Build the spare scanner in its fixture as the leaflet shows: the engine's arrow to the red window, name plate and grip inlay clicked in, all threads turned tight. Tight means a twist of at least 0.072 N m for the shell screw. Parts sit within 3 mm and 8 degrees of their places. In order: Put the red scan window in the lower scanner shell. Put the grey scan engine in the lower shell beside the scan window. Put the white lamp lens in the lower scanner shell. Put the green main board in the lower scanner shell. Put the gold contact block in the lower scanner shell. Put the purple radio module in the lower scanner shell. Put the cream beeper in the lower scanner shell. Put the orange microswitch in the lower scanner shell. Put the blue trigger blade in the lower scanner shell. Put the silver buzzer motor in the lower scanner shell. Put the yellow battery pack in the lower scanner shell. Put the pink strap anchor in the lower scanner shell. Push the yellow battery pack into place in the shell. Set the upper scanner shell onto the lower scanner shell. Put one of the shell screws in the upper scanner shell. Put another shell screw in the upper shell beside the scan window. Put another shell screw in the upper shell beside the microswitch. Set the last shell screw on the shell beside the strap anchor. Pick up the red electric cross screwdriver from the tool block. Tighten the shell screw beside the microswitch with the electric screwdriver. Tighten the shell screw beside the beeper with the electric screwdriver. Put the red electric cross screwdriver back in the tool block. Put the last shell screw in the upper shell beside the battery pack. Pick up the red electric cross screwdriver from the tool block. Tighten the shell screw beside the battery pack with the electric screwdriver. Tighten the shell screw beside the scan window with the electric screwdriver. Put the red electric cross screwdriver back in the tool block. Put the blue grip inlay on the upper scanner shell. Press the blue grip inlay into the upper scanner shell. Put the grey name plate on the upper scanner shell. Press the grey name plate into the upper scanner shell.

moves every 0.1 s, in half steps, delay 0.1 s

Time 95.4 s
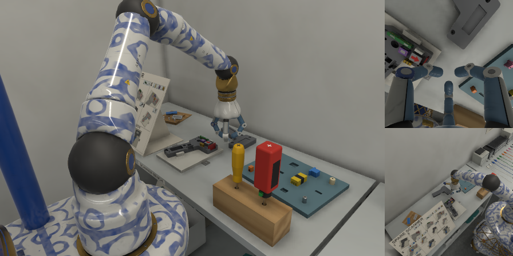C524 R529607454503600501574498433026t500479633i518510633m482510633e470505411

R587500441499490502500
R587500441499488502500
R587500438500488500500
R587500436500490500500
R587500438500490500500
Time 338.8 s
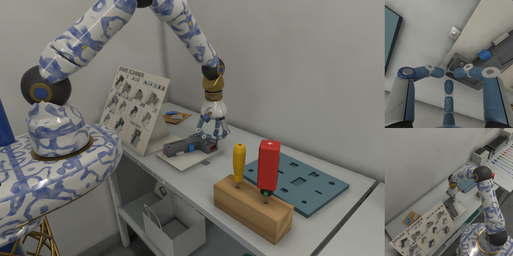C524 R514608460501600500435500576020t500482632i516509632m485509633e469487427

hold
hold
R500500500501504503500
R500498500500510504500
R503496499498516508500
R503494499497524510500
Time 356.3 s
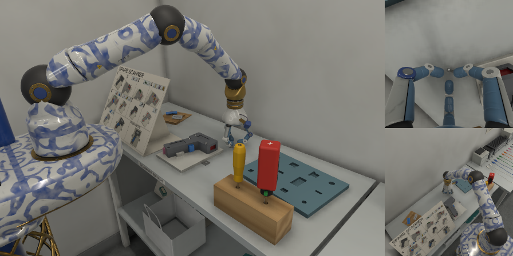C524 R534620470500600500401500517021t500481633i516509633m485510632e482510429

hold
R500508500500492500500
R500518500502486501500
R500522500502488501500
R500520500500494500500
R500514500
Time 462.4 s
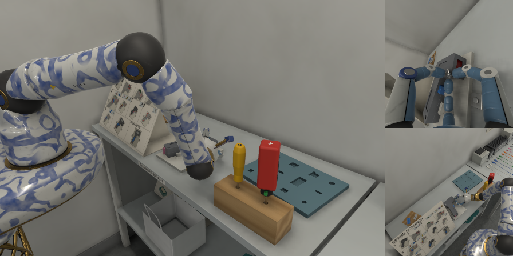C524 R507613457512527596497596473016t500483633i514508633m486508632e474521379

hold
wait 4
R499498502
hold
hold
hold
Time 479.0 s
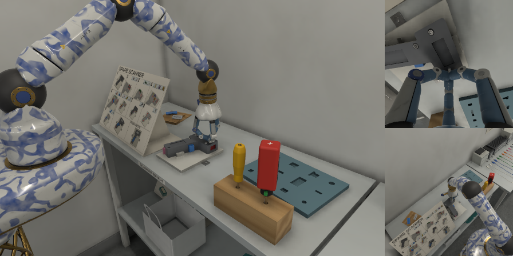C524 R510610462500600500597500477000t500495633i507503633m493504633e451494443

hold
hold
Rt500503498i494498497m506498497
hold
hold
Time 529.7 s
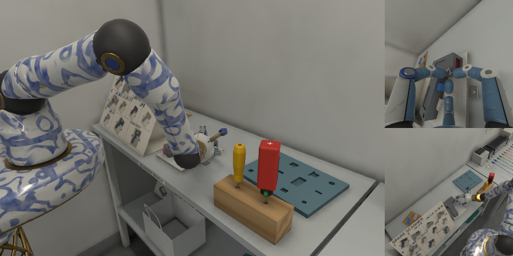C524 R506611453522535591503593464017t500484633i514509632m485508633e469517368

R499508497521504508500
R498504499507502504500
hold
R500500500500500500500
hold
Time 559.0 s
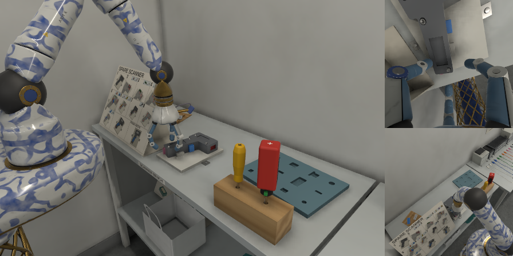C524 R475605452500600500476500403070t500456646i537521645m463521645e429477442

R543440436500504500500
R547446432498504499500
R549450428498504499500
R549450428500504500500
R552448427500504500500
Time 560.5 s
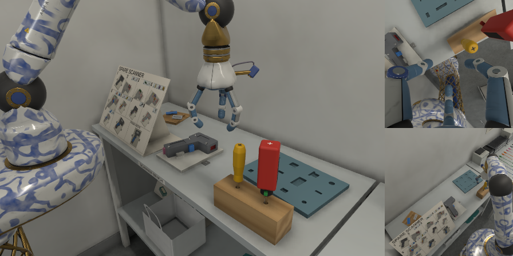C524 R513563396500600500466500406070t500456646i537521645m463521645e439472418

R555470425500504500500
R561486423
R563502424499504497500
R559512431499504497500
R549516442501504498500
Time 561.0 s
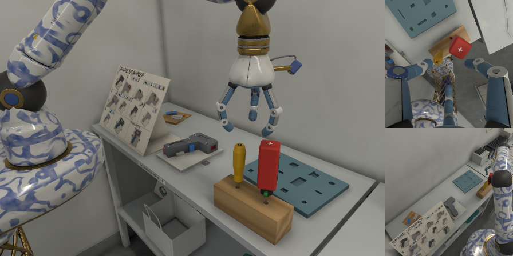C524 R529558375499600500463500407070t500456646i537521645m463521645e454482409

R534518468
R520518492
R510510503
hold
hold
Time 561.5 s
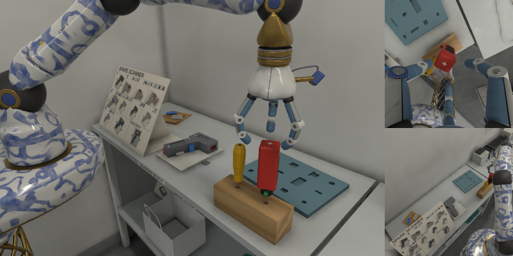C524 R535562369500600500461500408070t500456646i537521645m463521645e462490403

hold
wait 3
R509514500
R518534500500498500500
R515564501
R505588503
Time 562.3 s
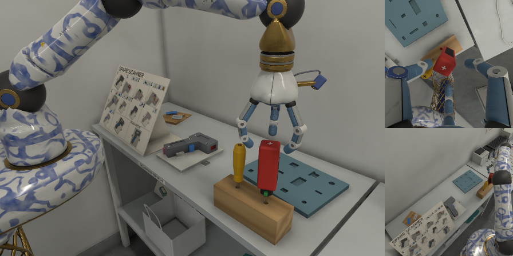C524 R537566370500600500462500407070t500456646i537521645m463521645e464493402

R499590502
R499582502
R500558500
R500536500
R500518500
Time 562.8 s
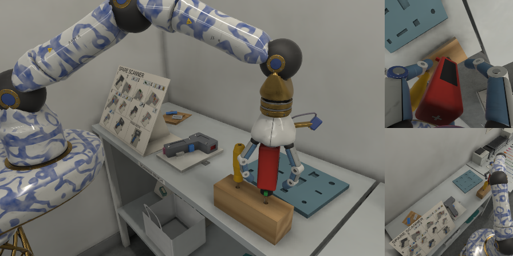C524 R538587370500600500462500407070t500456646i537521645m463521645e468500403

hold
hold
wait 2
Rt500503497i498499497m503499497
Rt500505494i496498494m504498494
Rt500505494i496498494m504498494
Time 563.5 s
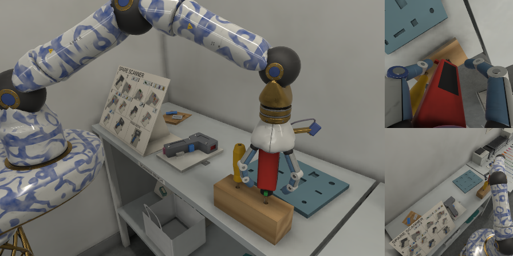C524 R538589370500600500463500407069t500457645i537521645m463521645e469501403

Rt500505494i496498494m504498494
Rt500504495i496498494m504498494
Ri496498494m504498494
Rt500502498i496498496m504498496
Rt500502498i496497497m504497497
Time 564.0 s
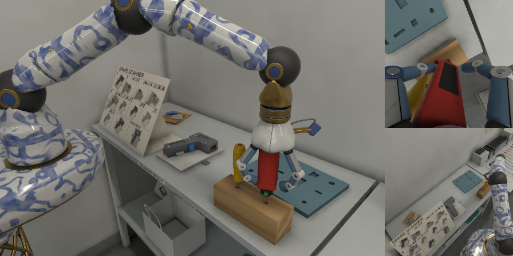C524 R538589370500600500463500407053t500465636i529517635m471517635e469501403

Rt500503497i496497499m499500501
Rt500500502m499500501
Rt500497504i496498500
Ri498499500
Rt500511494i489494494m512493494
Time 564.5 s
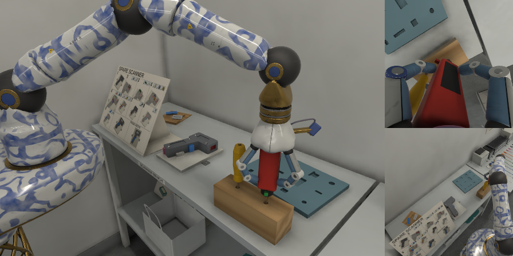C524 R538589370500600500463500407049t500465637i525514633m471517635e469501403

Rt500522486i480488485m524486485
Rt500527482i473485477m530483477
Rt500524485i475485479
Rt500523487
Ri475484479
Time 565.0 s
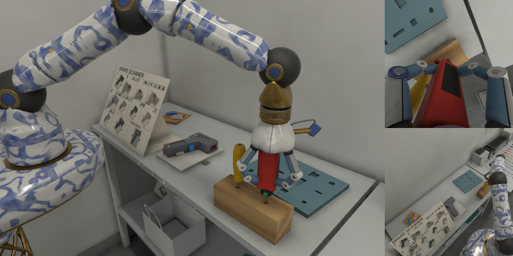C524 R538590370500600500462500407043t500469634i522514631m472516633e469501403

Rt500522488
hold
hold
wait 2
R499494502
hold
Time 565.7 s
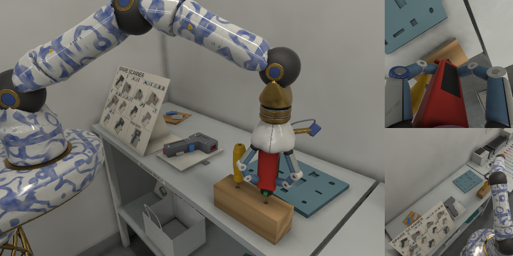C524 R538590370500600500463500407043t500468635i522513631m472516633e469501403

hold
hold
R500478500
R500454500
R499424502m531484478
R499402506500498500500
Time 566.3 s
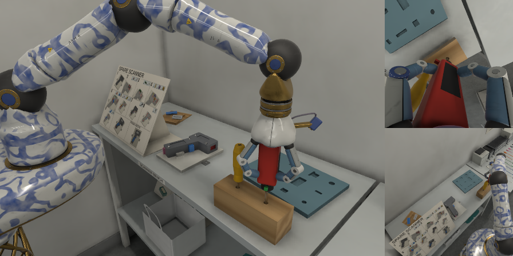C524 R538585370500600500463500407043t500468635i522513631m472516633e468499403

R500404531500490500500
R501424561500482500500
R494444584500476500500
R481460596502472501500
R463476593501470503500
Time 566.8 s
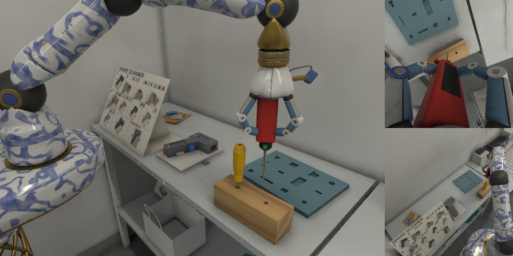C524 R537563384500600500477500403043t500468634i522513631m473516633e459488410

R444488590501468503500
R432496587502470501500
R426500581502472501500
R425504579501470503500
R424508576499470502500
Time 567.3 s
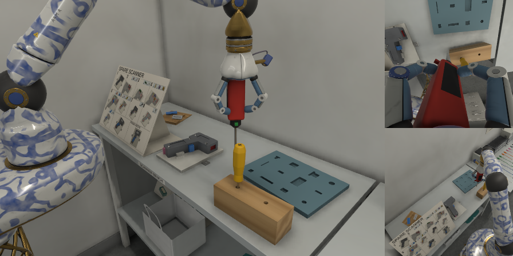C524 R523561406500600501502501400043t500468634i522513631m473516633e446477418

R424510576499472502500t500522489i474485478m531484477
R422510575501472503500
R422510575501470503500
R422510575502470501500
R425510574502472501500
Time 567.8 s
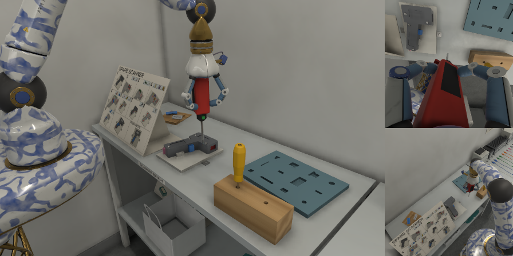C524 R502565427499600500530500405043t500468635i522513631m473516633e429467422

R425510574501472503500
R423510573501472503500
R426512573501472503500
R439522559502478501500
R455534545502484501500
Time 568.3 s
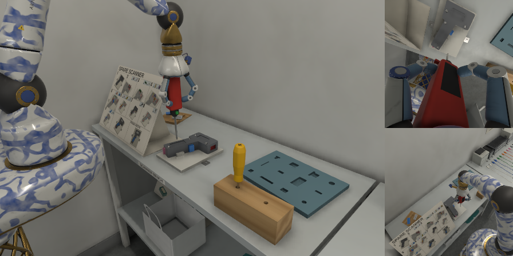C524 R481569448499600500555501416043t500468635i522513631m473516633e418463422

R474536525501490503500
R492530507
R500516500502500501500
R501502498
hold
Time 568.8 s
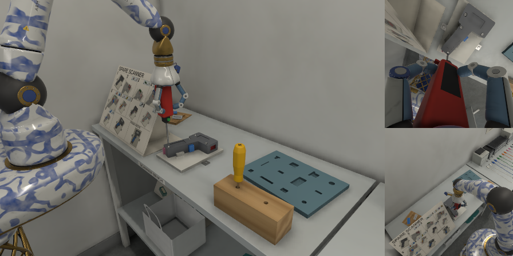C524 R475577454498600501561502421043t500468635i522513631m473516633e419464426

hold
hold
hold
Rt500522489i474486477m531485476
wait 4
R498500499
hold
Rt500521490
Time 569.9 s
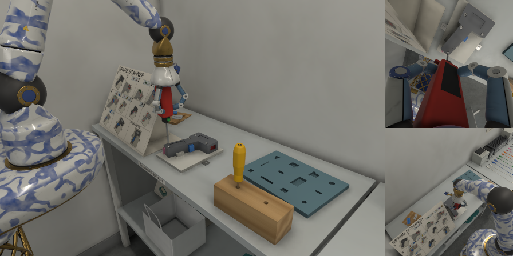C524 R475577454498600501561502421043t500469635i522513631m473516633e419464426

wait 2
R500500500
R500502500
R500504500
R500504500498500499500
R500506500
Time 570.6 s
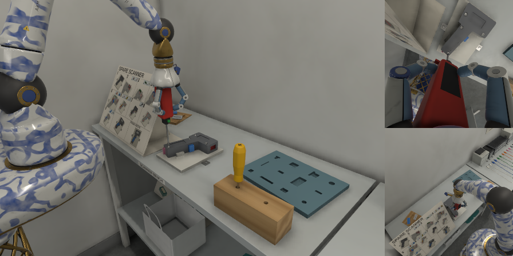C524 R475578454498600501561502421043t500468635i522513631m473516633e419465426

R500508500
R501512498
R501514498
R500514500
R499514502t500523486i475485480m529483480
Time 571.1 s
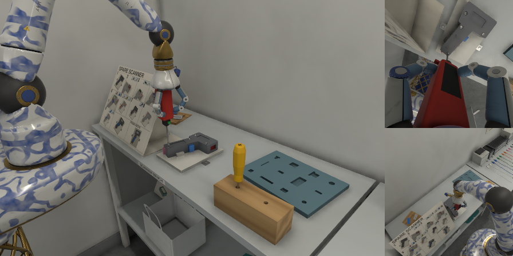C524 R475580454498600501561501421044t500468634i522513630m473516633e420465427

hold
hold
R500514500
hold
hold
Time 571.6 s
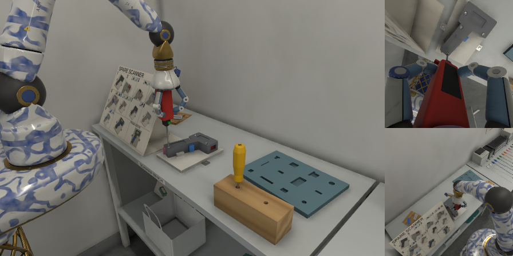C524 R475580454498600500561501421044t500468634i522513630m472516633e420465427

hold
hold
hold
hold
R497512501
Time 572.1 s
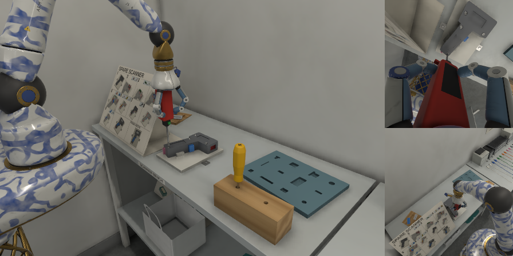C524 R475580454498600500561501421044t500468634i522513630m472516633e420465427

hold
hold
R500512500
hold
hold
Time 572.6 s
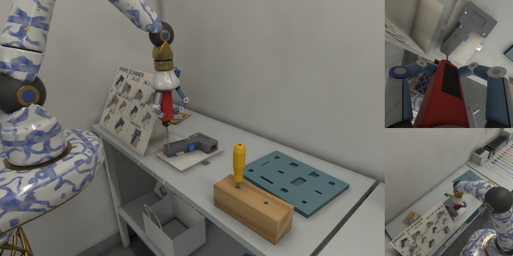C524 R475580454499600500561501421044t500468634i522513630m472516633e420465427

hold
hold
hold
hold
hold
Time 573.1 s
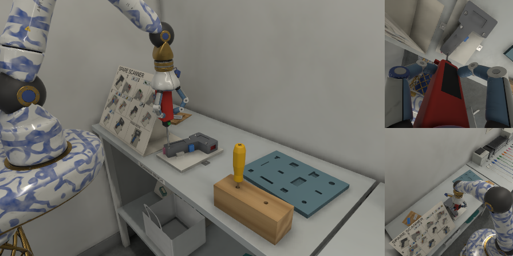C524 R475581454498600500561501421044t500468634i522513630m472516633e420466428

R499510502
hold
hold
R500510500
hold
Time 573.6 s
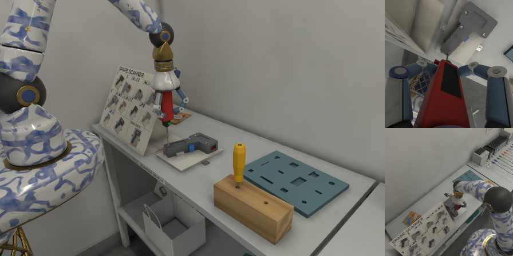C524 R475581454499600500562501421044t500468634i523513630m473517633e420466428

hold
R500512500
Rt500523487i472487480m526480480
Ri472487480m526480480
R502510501
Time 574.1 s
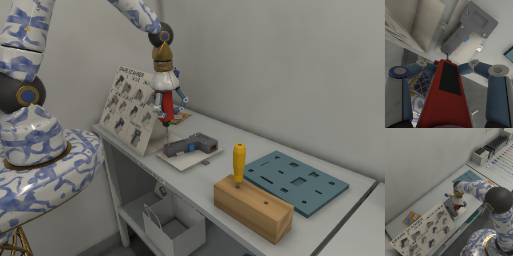C524 R475581454499600501563501422044t500468634i527511630m477520632e420465427

R502504501
R502498501
hold
R500498500
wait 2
R502498501500488500500t500524486i470488479m523479480
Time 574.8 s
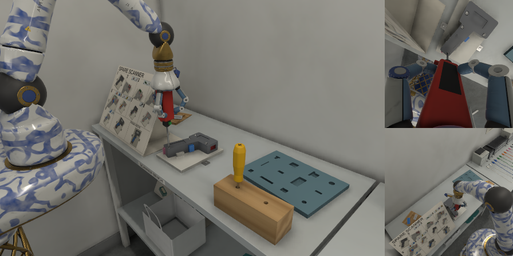C524 R475581454498600500563501422044t500468635i527510631m478519633e420465427

R501496503500476500500
R502482501500482500500
R509468500
R543474504m528482478
R578492510i475485480m529483478
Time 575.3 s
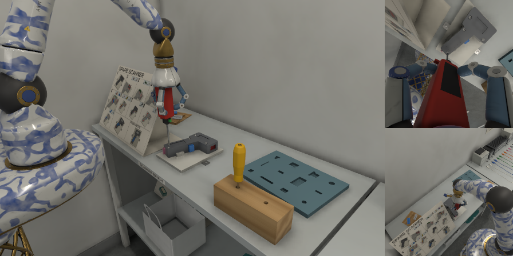C524 R476577454498600500572501431043t500468634i523513631m473516634e420465426

R597502512502502501500
R597502512
R590502512
R580502511501504498500i475484480m529484478
R557500506501516498500
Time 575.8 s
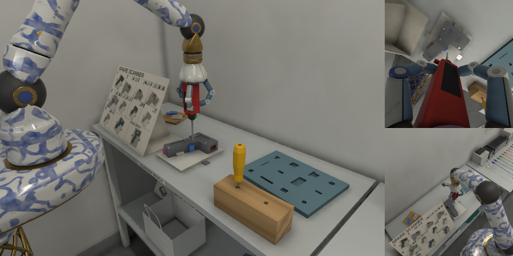C524 R500577457497600500571502430043t500468634i523513631m474516634e435474433

R534500504500528500500
R514498503500520500500
hold
Ri475484479m529484478
hold
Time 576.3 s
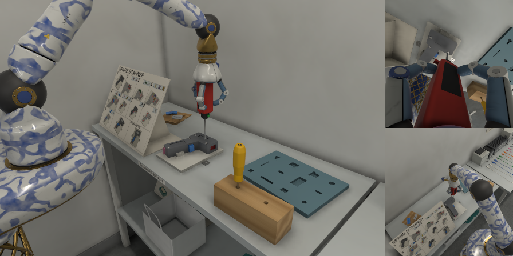C524 R509577458497600500561502421043t500468634i523512632m474517634e440479436

hold
Rt500523487i475483479m530485478
hold
hold
R501502498498500499500
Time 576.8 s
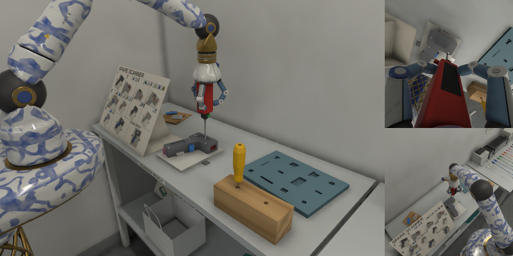C524 R509577458498600501561502421043t500468634i524512632m475517634e440479436

R499504497
R499504497499500497500
R501504498499500497500
R501506498
R500510500
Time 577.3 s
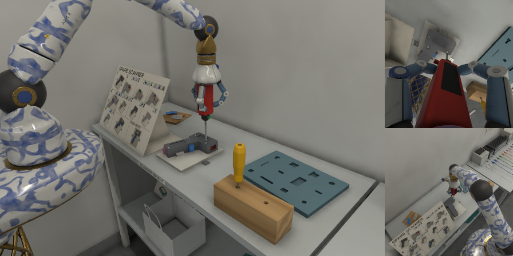C524 R509578458499600499561500421043t500468634i524512632m475518634e440479436

R498512499
R498516499
R498518499
R499518502i472486478m526481479
hold
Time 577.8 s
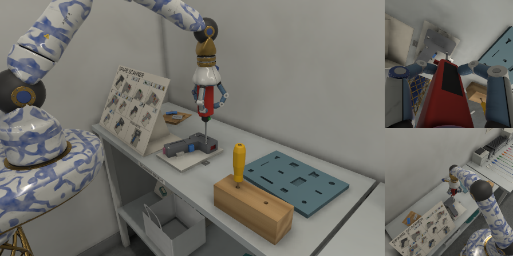C524 R509579457500600500561500421044t500468634i525512631m476518633e440480436

hold
hold
Ri474485480m528482480
R500516500
hold
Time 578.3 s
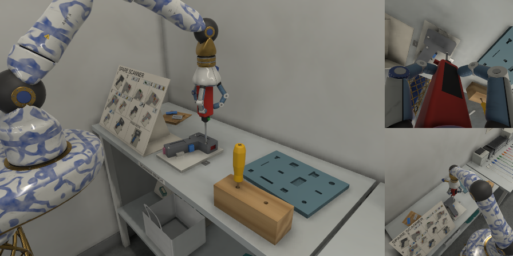C524 R509580458499600499561500421044t500468634i523513631m473517633e440480437

hold
R499516502
hold
hold
R500516500
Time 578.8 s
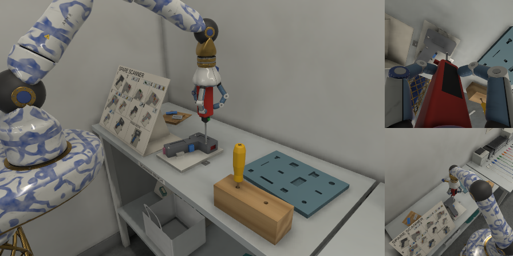C524 R509580458499600499561500421044t500468634i523513631m473517633e441480437

hold
hold
R499516502
hold
hold
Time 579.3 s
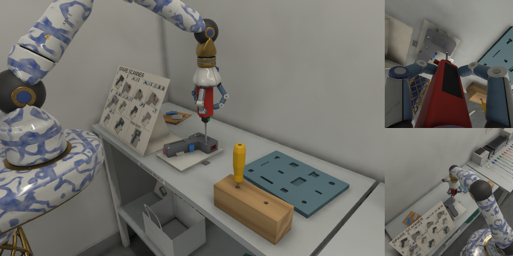C524 R509580458499600499561500421044t500468634i523513631m473517633e441480437

hold
R500514500
hold
hold
R499514502
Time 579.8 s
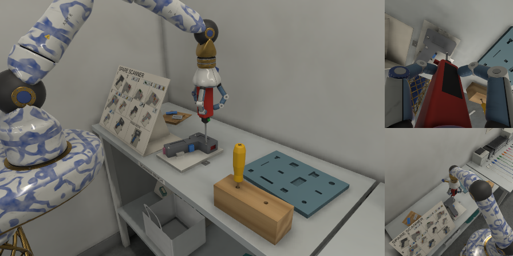C524 R509581458499600499561500421044t500468634i523513631m473517633e441480437

hold
hold
R500514500
hold
hold
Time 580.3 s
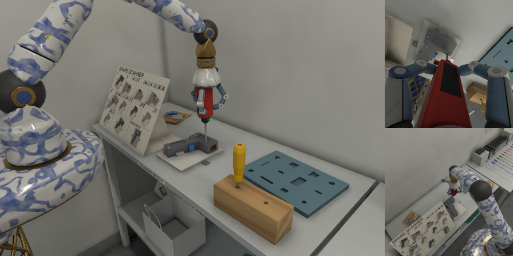C524 R508581458499600499562500421044t500468634i525511631m476519633e441480437

hold
hold
R502508501
R500502500
R500500500
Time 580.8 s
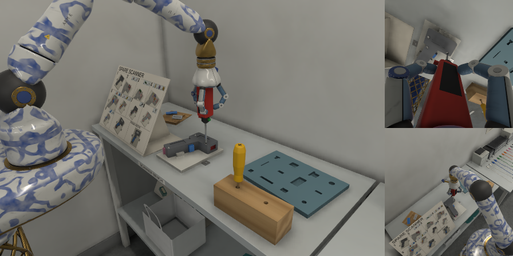C524 R509581458499600500562500422044t500468634i526511631m477519633e441480436

hold
hold
R503502499500494500500
R502502501500486500500
R500502500498484499500
R500498500498484499500
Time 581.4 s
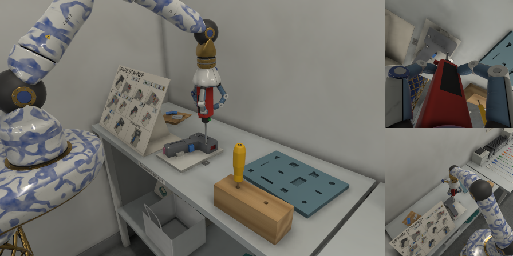C524 R509581458499600499568500426044t500468634i524512631m475518633e441480436

R500484500500490500500m528482478
R503464495500500500500
R511446474500512500500
R522442451500524500500i475485480m529484478
R536458428500536500500
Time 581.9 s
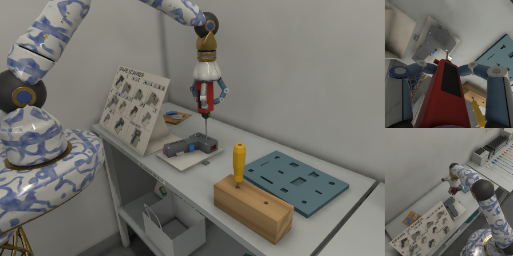C524 R510572454500600499567499426043t500468634i523512631m474517634e439477432

R543482414500542500500
R546492409500544500500
R546492407500546500500
R546492407500546500500i474484479
R546494407500546500500
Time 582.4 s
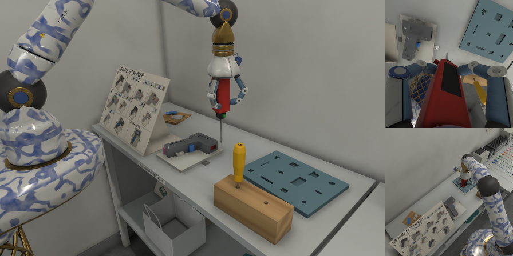C524 R521568433499600500536500407043t500468634i524512631m475517634e445479427

R544494408500546500500
R544492408500546500500
R544492408500544500500i475484479m529485478
R544494408500544500500
R540494406498546499500
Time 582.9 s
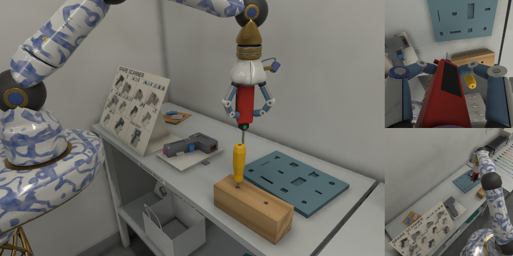C524 R534566405499600500489500401044t500468634i524512631m475518634e458488417

R532496404500546500500
R518498402500546500500
R503502401500546500500
R490504408498542499500
R485506419498540499500
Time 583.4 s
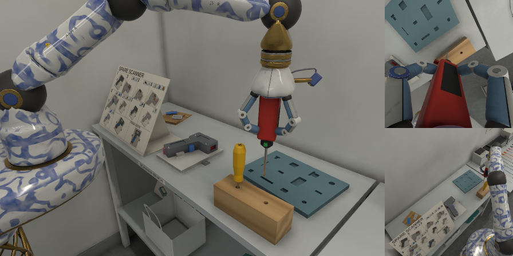C524 R540566381498600501451500413044t500468634i524512631m475518634e464494407

R490510448500540500500i475483479m529485478
R496514478500538500500
R498508495498522499500
R498500499498508499500
hold
